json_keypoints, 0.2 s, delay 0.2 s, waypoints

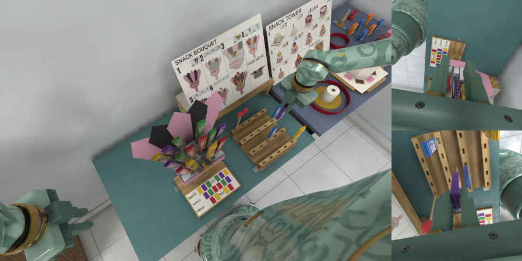R 351 -374 234, 1 6 -100, -100 0 -1, 12. L 359 312 437, 1 -18 -98, 100 -1 1, 22. Base. Camera 190 105 905, 38 -21 -90, -58 -82 -5
{"right": {"points": [350.1, -380.8, 353.4, 366.7, -373.7, 233.7, 335.1, -373.7, 233.5]}, "left": {"points": [357.1, 334.1, 554.7, 379.4, 312.0, 437.1, 337.7, 312.4, 436.5]}, "base": [0.0, 0.0, 0.000]}

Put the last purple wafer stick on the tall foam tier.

{"right": {"points": [380.1, -323.0, 421.3, 396.0, -310.6, 302.0, 365.6, -310.6, 301.9]}, "left": {"points": [357.7, 335.0, 554.4, 379.5, 312.2, 436.8, 337.9, 312.2, 436.4]}, "base": [-0.1, -0.3, 0.000]}
